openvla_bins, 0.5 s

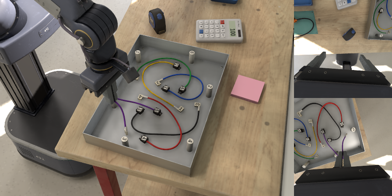R -88 -2 859, 6 61 79, -60 66 -46, 3. L -20 -380 1065, 5 61 79, -41 74 -54, 110. Camera 784, -5 -61 -79

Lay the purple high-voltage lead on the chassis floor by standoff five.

114 111 137 131 169 184 1 128 128 128 128 128 128 255
